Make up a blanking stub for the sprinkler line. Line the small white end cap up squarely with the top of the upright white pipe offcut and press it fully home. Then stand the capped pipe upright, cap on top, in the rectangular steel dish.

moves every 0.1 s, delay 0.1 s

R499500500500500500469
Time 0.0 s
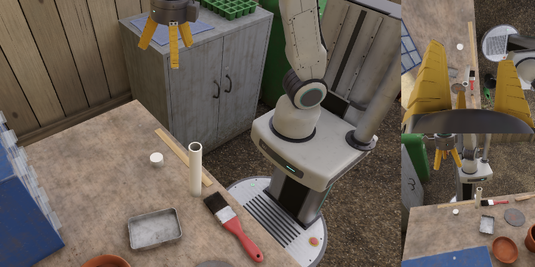C545 R482598418492600499571507570101e552552427

R499503500500499501500
R498507499500498502500
R497513496500496504500
R494521494500494507500
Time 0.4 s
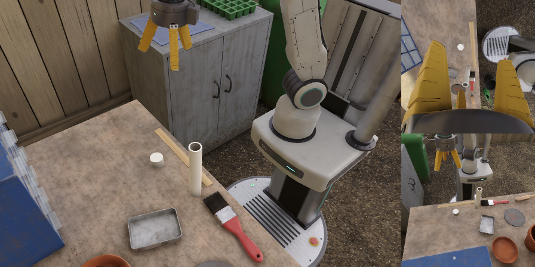C545 R482601418489599499568509573092e553551427

R492529492499491510500
R491534490500489513500
R490536489500489514500
R489536488500489513500
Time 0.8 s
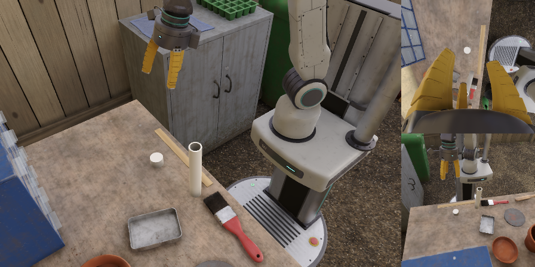C545 R478615414472596495554519582070e560549427

R488539487501488511500
R487542486502488508500
R488543486503488501500
R490542488505488494500
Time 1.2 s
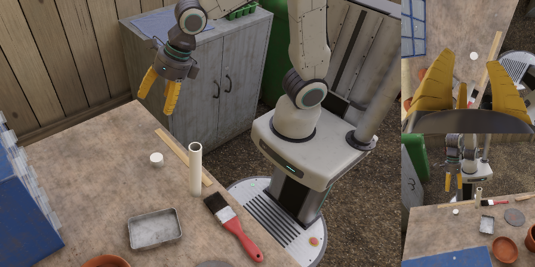C545 R473633408464593493537521590070e555551425

R491541489506489490500
R492540490505490488500
R494541492505490487500
R496541494505489487500
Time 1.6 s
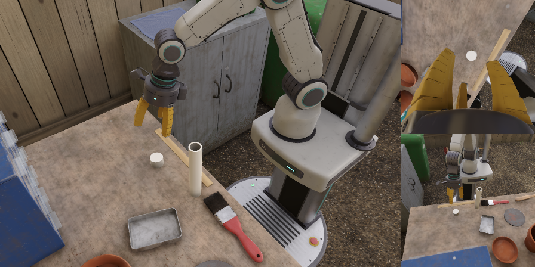C545 R470651404482598496524509597070e537559421

R497539495504490488500
R498536497503492490500
R499528499502494493500
R500519500501495495500
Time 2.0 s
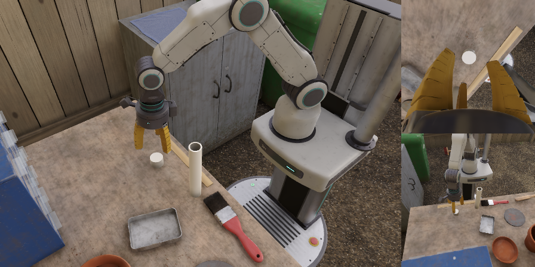C545 R469666403498600499513501599070e524569417

R500509500
R501504500
R500500500500500500500
hold
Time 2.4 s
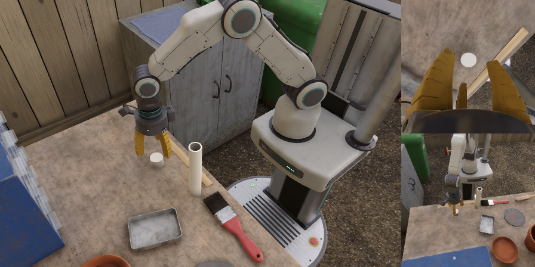C545 R469668403500600500510500599070e522571416

R500500501500500500484
R500502501
R499505501
R499513501
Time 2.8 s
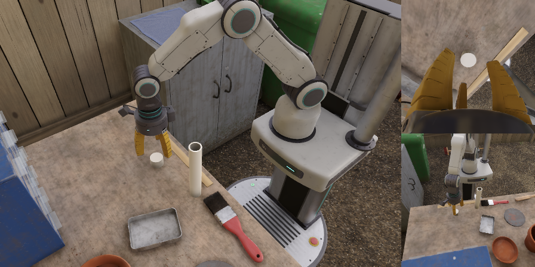C545 R469669403500600500510500599070e522571416

R500521501
R500526501
R499527501
R499522501
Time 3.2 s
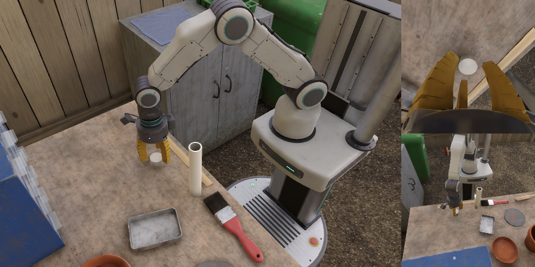C545 R468680403500600500510500599055e518576415

R500514500
R501507500
hold
hold
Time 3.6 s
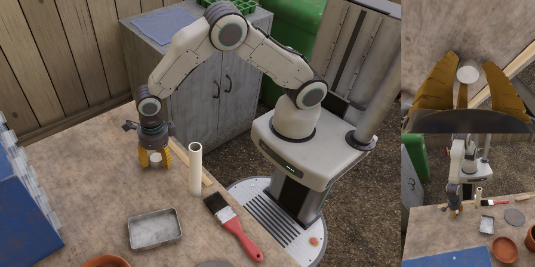C545 R469684403500600500510500599055e516578415

R500500500500500500460
R500500500500500500460
R500500500500500500460
hold
R500499500500500500460
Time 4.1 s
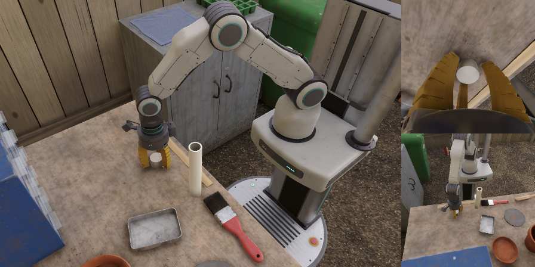C545 R469684403500600500510500599046e516578415

R500499500500500500460
R500500500500501500460
hold
R500501501500500500500
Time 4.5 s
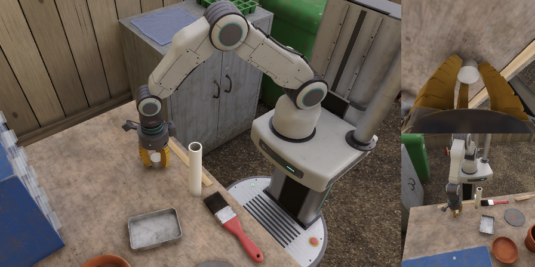C545 R469684403500600500511500599037e516578415

hold
hold
R500495500
R500486500500500501500
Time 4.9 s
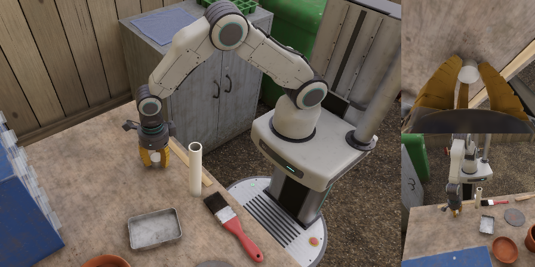C545 R469683403500600500511500599037e516577415

R500472499499500505500
R502461499498499508500
R505451497497499512500
R507447495496498515500
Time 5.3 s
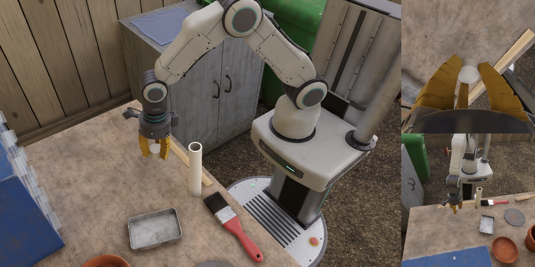C545 R469667403488599497510504599037e527566417

R511446493495497517500
R515448492495497517500
R519450489495496517500
R523453486495495516500
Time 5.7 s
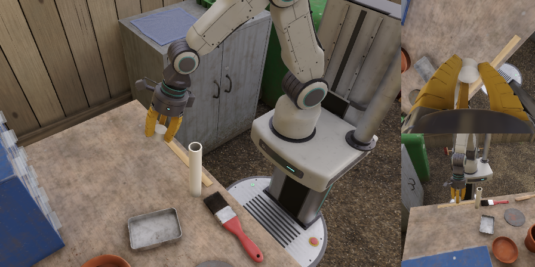C545 R476645399463592489502513599037e551552422

R529457482495493515500
R534462480495492513500
R539470477496490508500
R543479474498488503500
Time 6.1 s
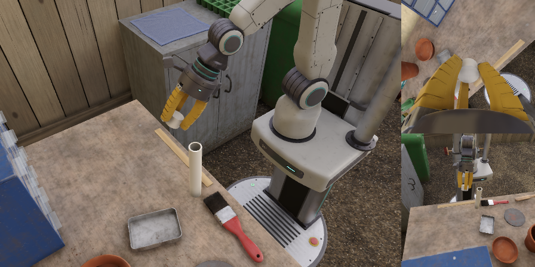C545 R490628391448583478487519597037e575547429

R542491474500488500500
R538500477500488499500
R528506482500491499500
R517508488500494499500
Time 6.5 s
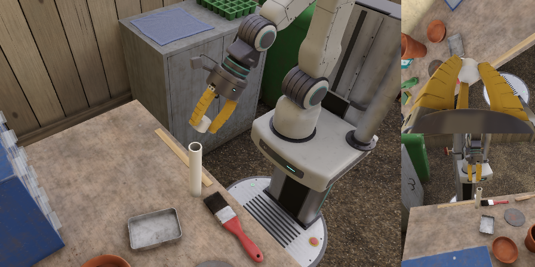C545 R505626383452582469472519594037e585547434

R508506493
hold
hold
hold
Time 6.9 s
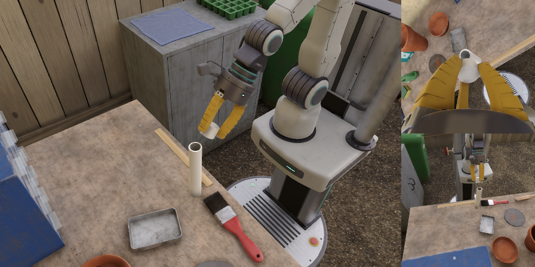C545 R508628381453582468470519593037e584547434

hold
hold
R498500500
R497500500
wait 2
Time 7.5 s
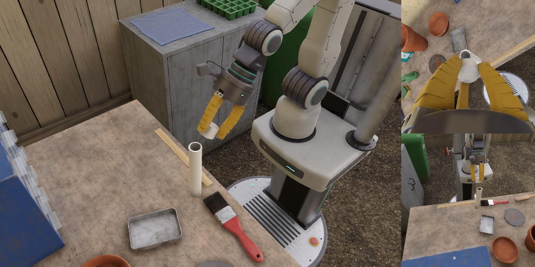C545 R507628381453582468470519593037e584547434

hold
R497502499501500498500
R494505497502500496500
R491507494504500494500
R489508493505500493500
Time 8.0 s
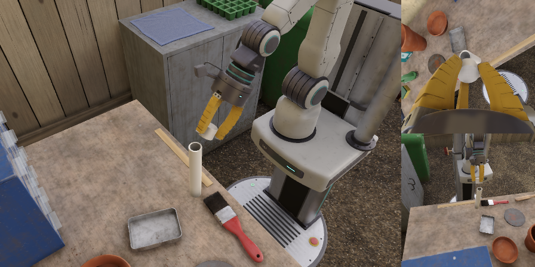C545 R506629380456585470471518594037e580547431

R490507493504500494500
R491506495504500495500
R493505496503500495500
R493504496503500496500
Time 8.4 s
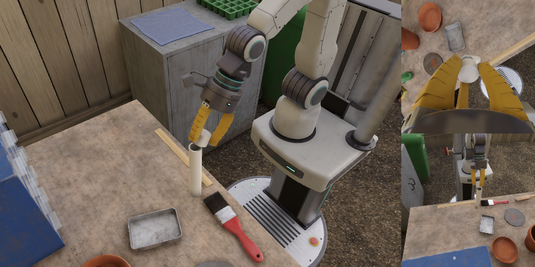C545 R502632377464590476472514595037e572547425

R494503497503500496500
R495502498504500494500
R496501498505500493500
R496501497506500492500
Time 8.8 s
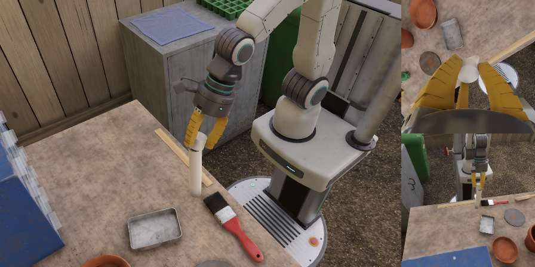C545 R500633376472594481473511596037e566548422

R496502498506500491500
R496501499506500491500
R497501499506500491500
R498502499506500491500
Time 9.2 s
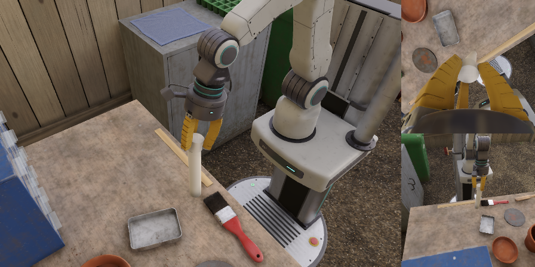C545 R499633375484598489474506596037e558551416

R499503500505500492500
R500503501505500493500
R500504501504500494500
R501506501504500495500
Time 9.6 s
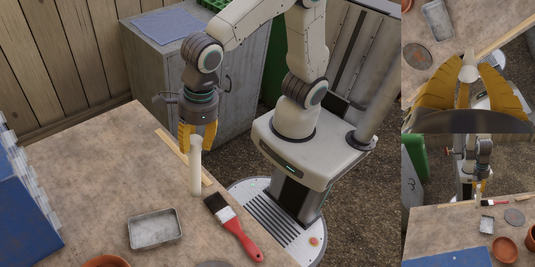C545 R499634375496600497475502597037e552553412

R501504501502500497500
R500501501501500499500
hold
hold
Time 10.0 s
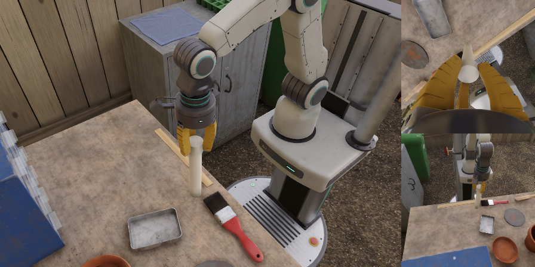C545 R499636375500600500475500597037e551554411

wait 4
R500500500
hold
hold
hold
R499505501
R500509501
R500509501
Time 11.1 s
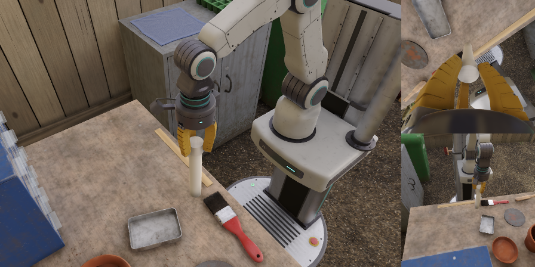C545 R499638376500600500475500597037e551554411

R499507500500500500522
R499504500
hold
hold
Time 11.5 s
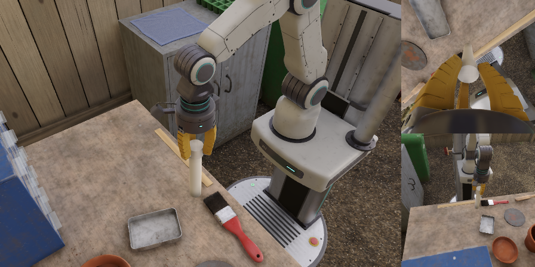C545 R499639375500600500475500597038e550555411

hold
hold
hold
hold
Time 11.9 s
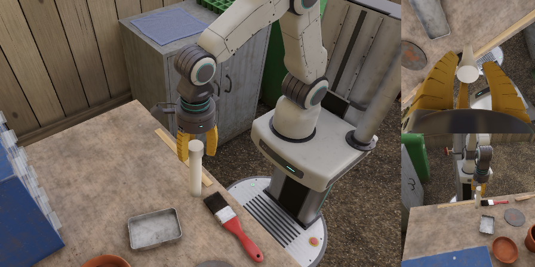C545 R499639375500600500475500597056e550555411

R499503501500501500500
R499517501500507500500
R500531500500514500500
R500533500500517500500
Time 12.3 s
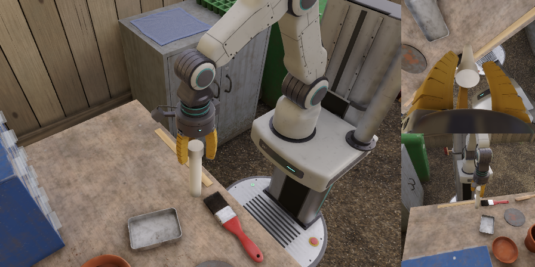C545 R499646375500600500485500599056e548556409

R500528500500517500500
R499522501500517500500
R499518501500516500500
R500513501500510500500
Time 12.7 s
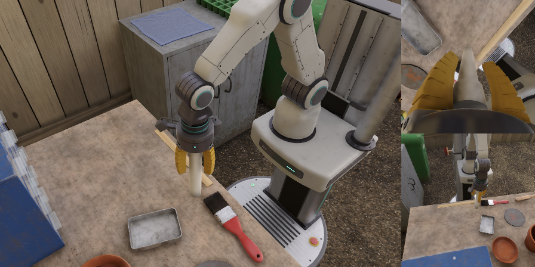C545 R499657375500600500510500600056e544558406

R500510500
R500509500
R500513501500500500509
R500515501
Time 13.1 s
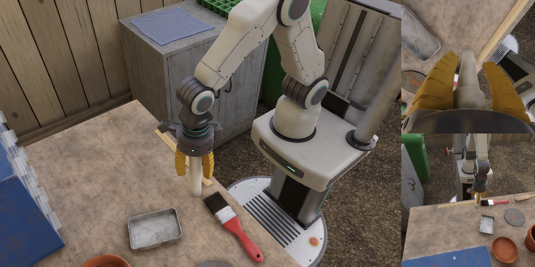C545 R499658375499600499513501599056e543559406

R501517501
R501517501
hold
R498501499500500500500
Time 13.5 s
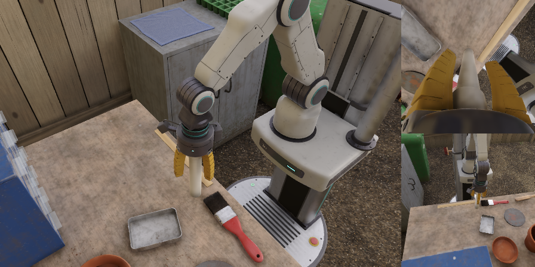C545 R499659375499600499513501599066e543559406

hold
hold
hold
hold
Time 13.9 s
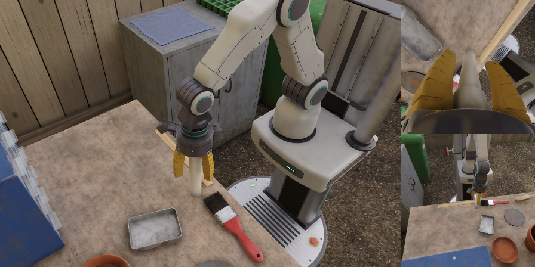C545 R498658375499600499514501599066e543559406

R499501501
R499496500500501500500
R499490500499502501500
R498483499497505503500
R498480499495508506500
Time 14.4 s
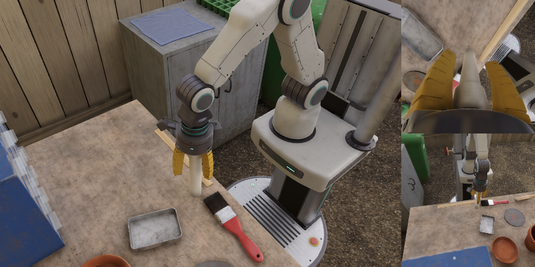C545 R498655375497600498518503598066e546557408

R498480499493511508500
R499482500491512509500
R499485500491512509500
R499488500490512509500
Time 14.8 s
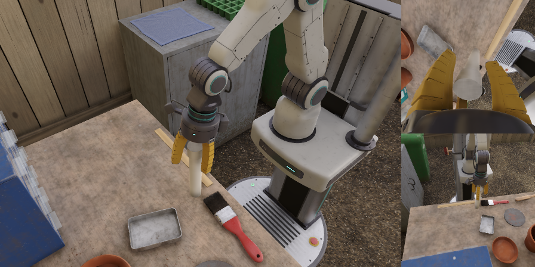C545 R497647374482598488533517593066e555552414

R500490500489513509500
R501490501489512508500
R501492501489512507500
R501494501488512507500
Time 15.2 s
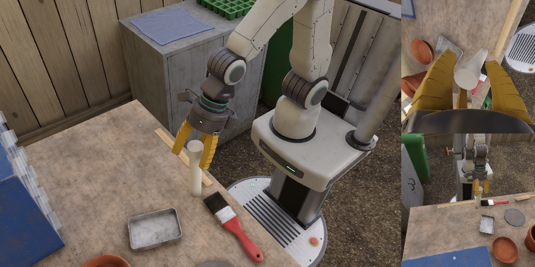C545 R498643374467592477546536581066e563549419

R501495501488511507500
R501495501488510507500
R501496501488510506500
R501498501489508505490
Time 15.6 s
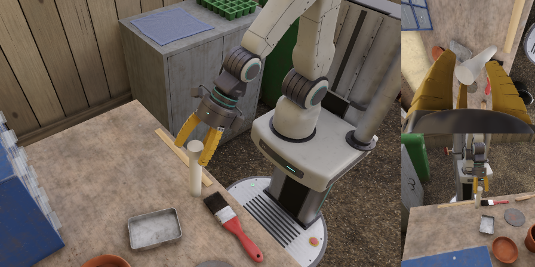C545 R499641375453582468553555565066e569548423

R500499501492506503500
R499500500495503502500
R499500500498501501500
hold
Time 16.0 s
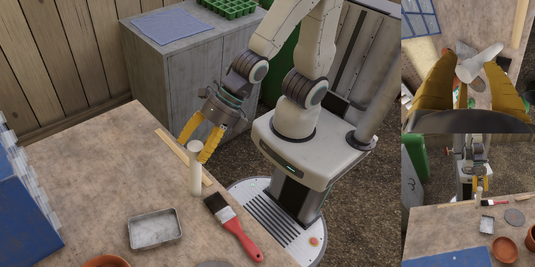C545 R499640375448578464554562557057e570548424

hold
R499500500500500500460
R499500500500500500460
R499500500500500500460
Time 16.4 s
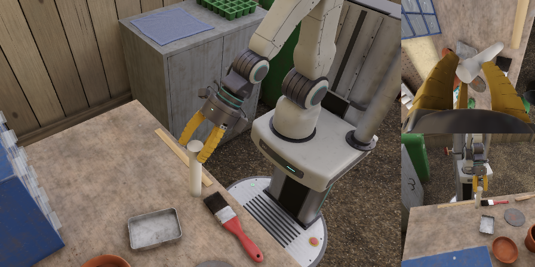C545 R499640375448578464554562557047e570548424

R499501500500500500460
R499501501500500500490
R499501501500500500490
R499500501500500500490
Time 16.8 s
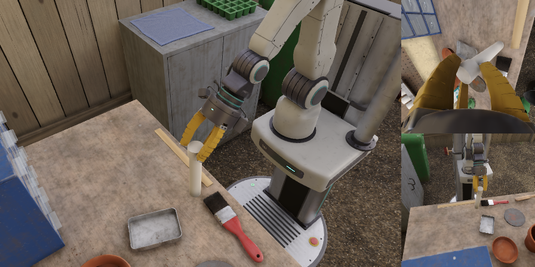C545 R499640375448578464554562557044e570548424

R498496501
R498491501
R499488500
R499488500
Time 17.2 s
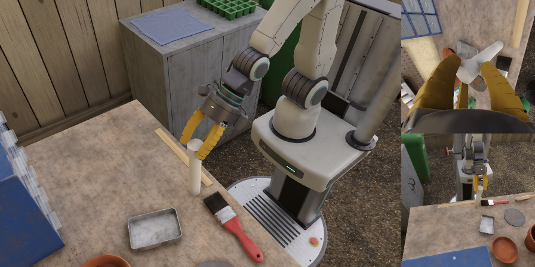C545 R499637375448578464554562557044e572547426

R499493500
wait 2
R499500500
hold
R499498500
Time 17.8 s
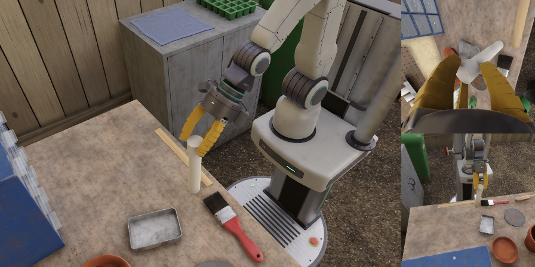C545 R499635375448578464554562557044e573547426

R498494500
R496488497
R493481493
R486479485500499499500
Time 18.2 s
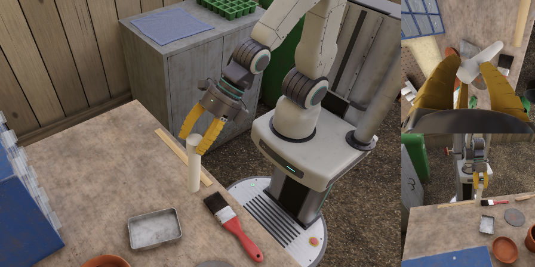C545 R498632374448578464554562557044e575547427

R478481475
R472487467499498500500
R469493463499498500500
R468498463
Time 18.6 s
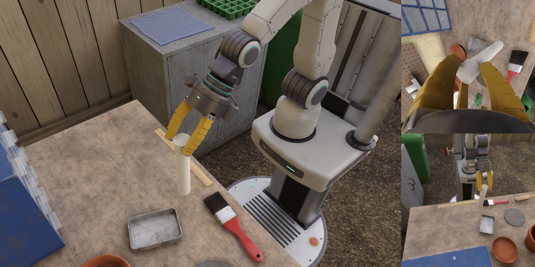C545 R488625363450578463554562558044e565549420

R469502464499499500500
R473506468
R479508474499500500500
R485508482499500500500
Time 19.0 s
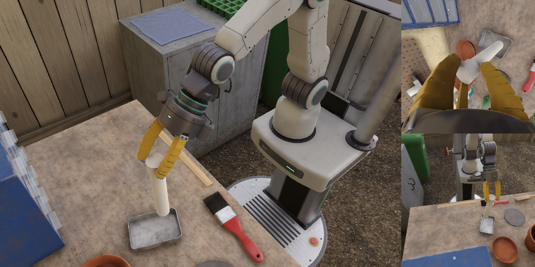C545 R476626348451579462553561558044e552554409

R492508491
R496506497
R499502499
hold
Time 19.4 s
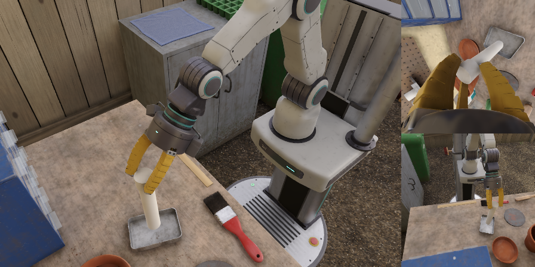C545 R472629344451578461553562558044e549556407

hold
hold
hold
R500506503
R499512504
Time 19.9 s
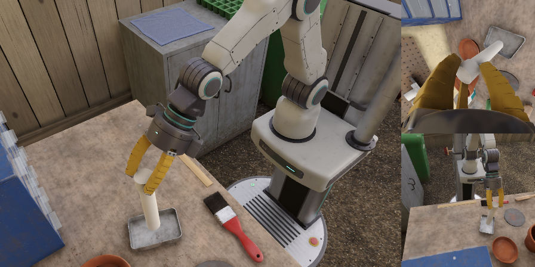C545 R472630345451578461553562558044e549556407

R499519503
R499521502500501500500
R500517502
R500511502
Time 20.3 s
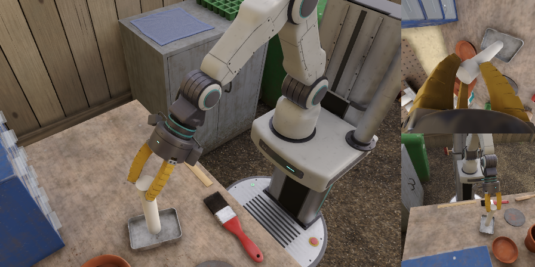C545 R472638345451578461554562557044e547558405

R500505501
R500501501500500500500
hold
hold
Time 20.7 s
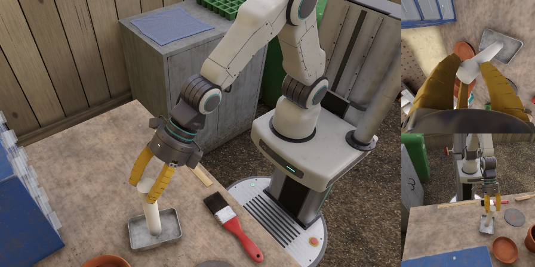C545 R472639346451578461554562557044e547558405

R499501500500500500518
hold
hold
hold
hold
